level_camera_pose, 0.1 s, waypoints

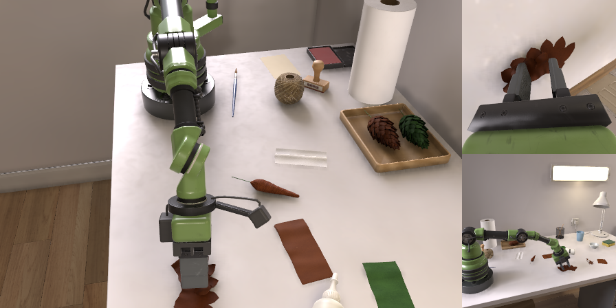R -59 557 396, 2 90 -44, 4 -44 -89, 31. Camera 1320, -1 63 77, 100 1 0
R485639349502590456504456411031

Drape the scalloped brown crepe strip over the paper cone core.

R485640353501593464505464407031
